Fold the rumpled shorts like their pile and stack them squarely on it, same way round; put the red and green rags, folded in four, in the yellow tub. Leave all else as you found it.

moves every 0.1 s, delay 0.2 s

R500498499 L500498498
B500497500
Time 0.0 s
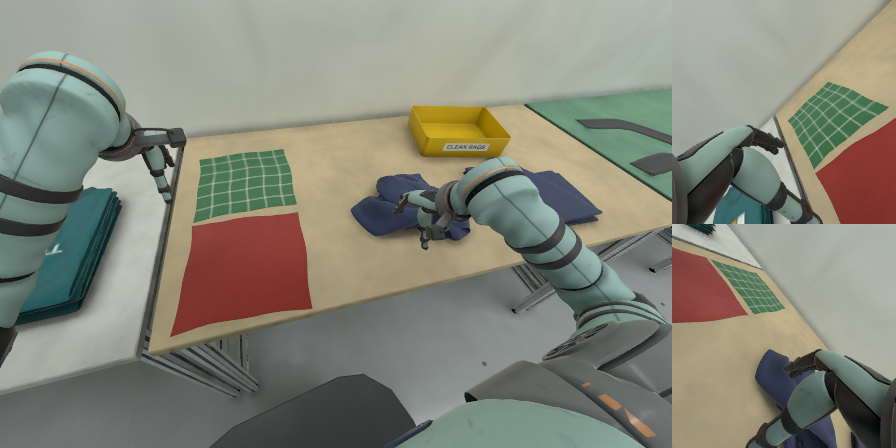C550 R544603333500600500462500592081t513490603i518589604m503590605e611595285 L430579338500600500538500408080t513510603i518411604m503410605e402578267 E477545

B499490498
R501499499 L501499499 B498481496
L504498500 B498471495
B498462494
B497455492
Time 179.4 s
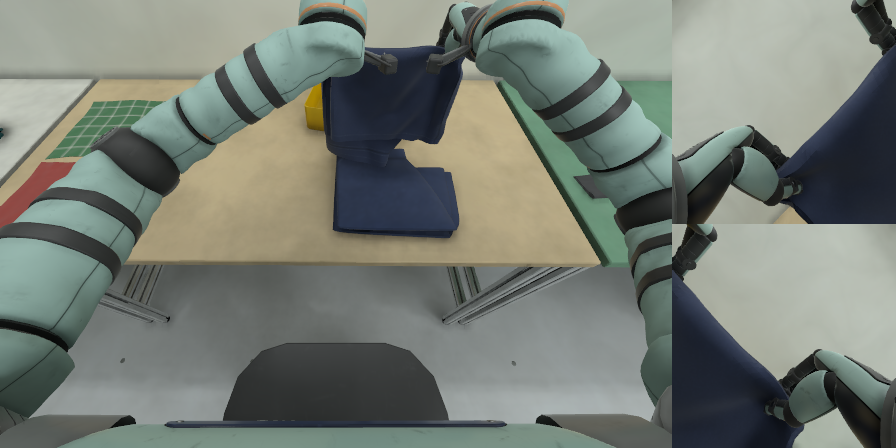C558 R552559379500583555499445583004t515525605i518542605m503541606e606567292 L505559379499583555500555417004t511477605i518462604m503459607e440561310 E500552

R511498502 L511498502502500500500
R507498501501500500500 L507498501
R503497499 L503498499
hold
hold
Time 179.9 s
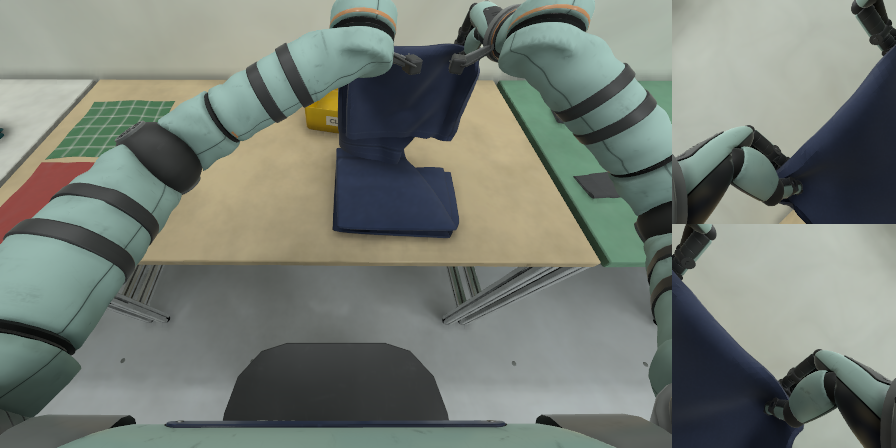C558 R559559381500582557500443582004t515525605i518542605m503541606e609567289 L512559381499582557500557418004t511477605i518462604m503459607e446560310 E500552

hold
hold
R499498499
hold
L498498498
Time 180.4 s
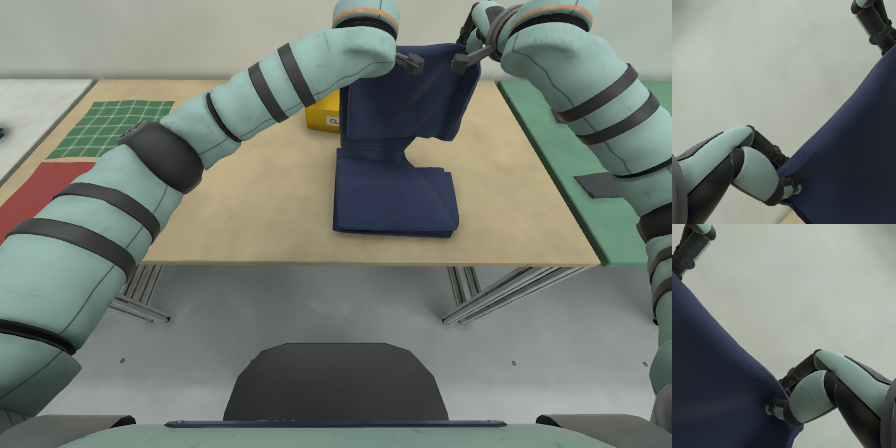C558 R559559381500582557500443582004t515525605i518542605m503541606e609567289 L512559381500582557500557418004t511477605i518462604m503459607e446560310 E500552

L497497498
hold
L498498498
hold
hold
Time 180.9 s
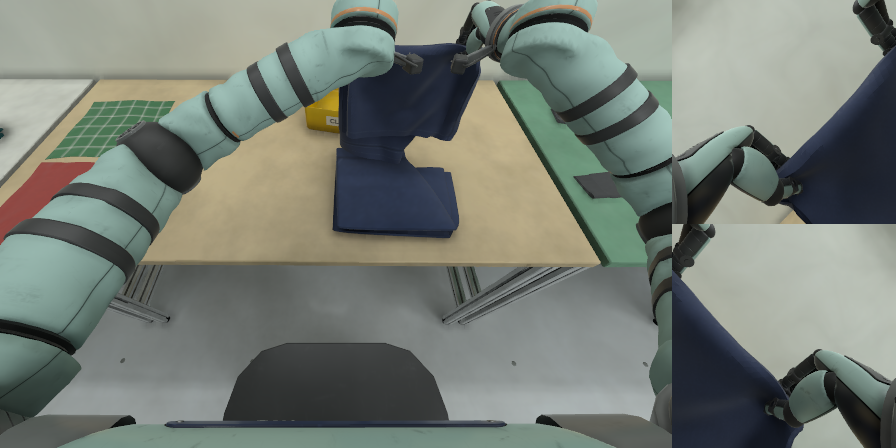C558 R559559381500582557500443582004t515525605i518542605m503541606e609567289 L512559381500582557500557418004t512477605i518462604m503459607e445560310 E500552

hold
hold
hold
hold
hold
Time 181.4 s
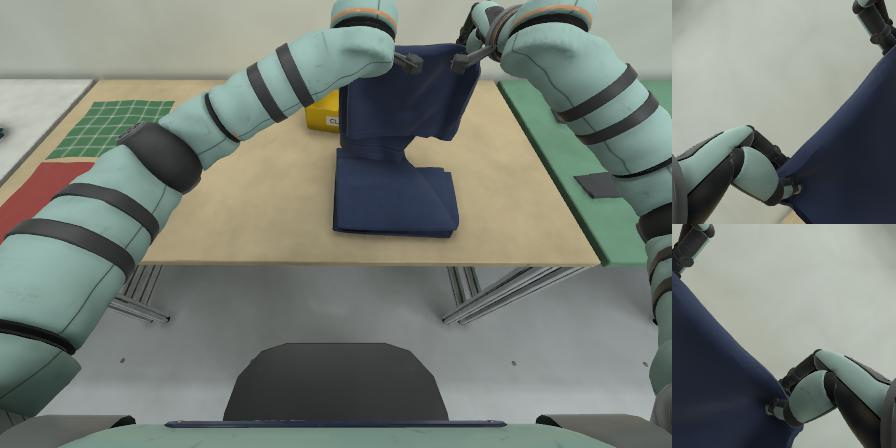C558 R559559381500582557500443582004t515525605i518542605m503541606e609567289 L512559381500582557500557418004t512477605i518462604m503459607e445560310 E500552

hold
hold
hold
hold
hold
hold
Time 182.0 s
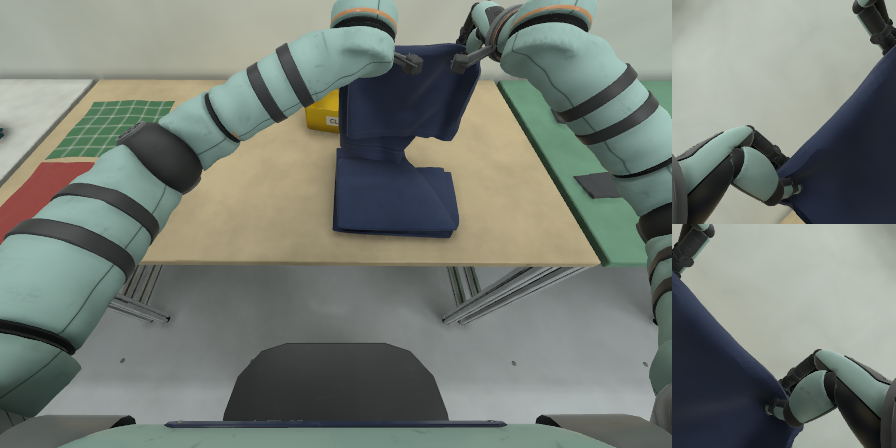C558 R559559381500582557500443582004t515525605i518542605m503541606e609567289 L512559381500582557500557418004t512477605i518462604m503459607e445560310 E500552

hold
hold
hold
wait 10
R499497502 L499497503
R499496507 L499497508
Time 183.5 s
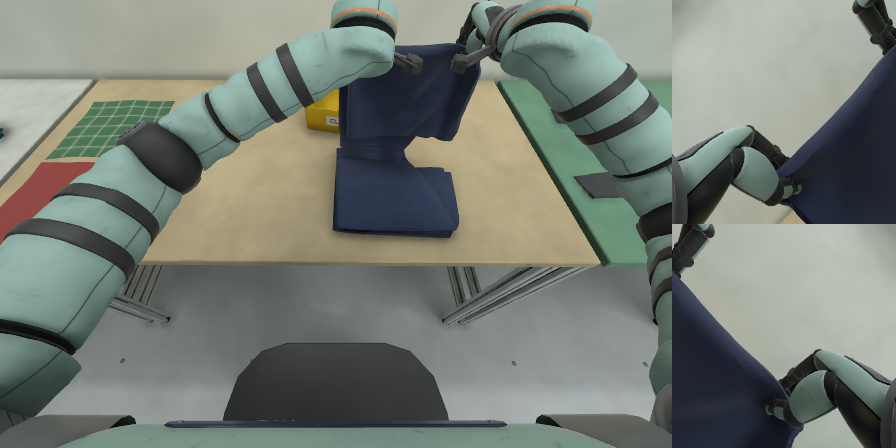C558 R559559381500582557500443582004t515525605i518542605m503541606e609567289 L512559381500582557500557418004t512477605i518462604m503459607e445560310 E500552

R499496512 L498496512e503489501
R498496515 L498496516
R498496516 L498496518
R499496517 L498496518
R499496516 L499496516
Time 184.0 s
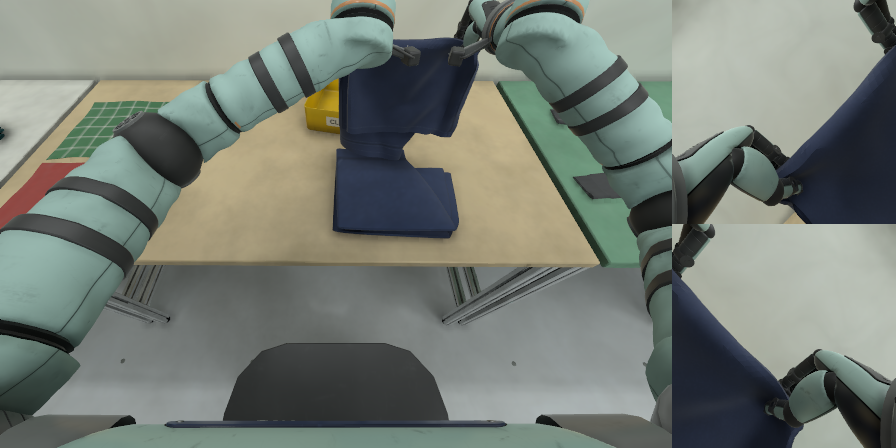C558 R559559388500582557500443582004t515525605i518542605m503541606e605565293 L512559388499582557500557418004t512477605i518462604m503459607e448556310 E500552

R499496513 L499497514
R499496511 L499497512
R499497509 L498497510
R499497506 L498497507
R498497504 L499497504
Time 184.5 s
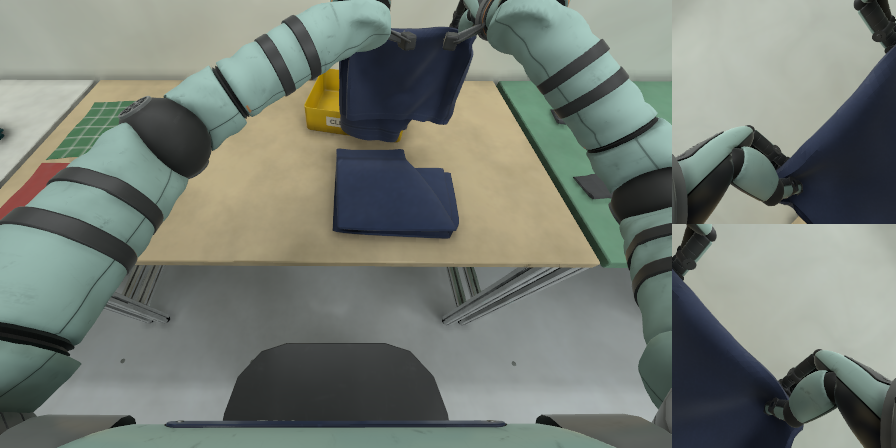C558 R559558397500582557500443582004t515525605i518542605m503541606e600564297 L512558397499582557500557418004t512477605i518462604m503459607e452552310 E500552

R498498501 L499498501
R499500499 L498500499
R499505497 L498505497
R499509496 L498510496
R499512495 L499513495
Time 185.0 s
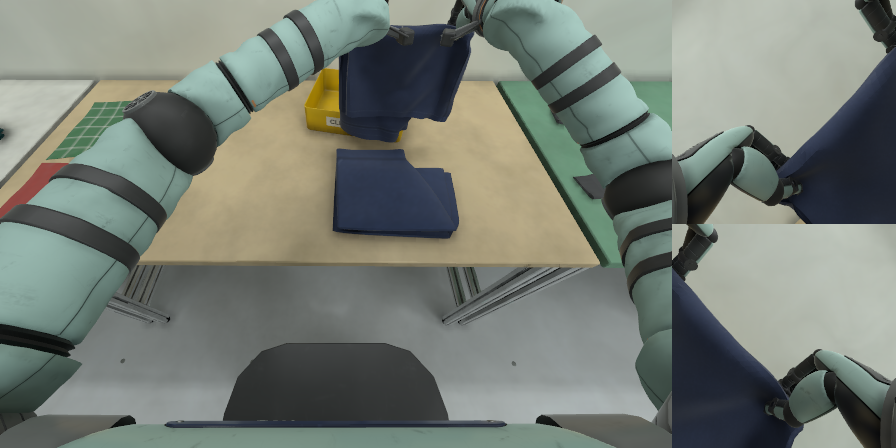C558 R559559399500582557500443582004t515525605i518542605m503541606e599564297 L512559400500582557500557418004t512477605i518462604m503459607e453552310 E500552

R499514494e504507496 L499514494
R499514494 L499514493e496508500
R499513493 L498513492
R499512491 L498513491
R499512490501500500500 L499513490501500500500
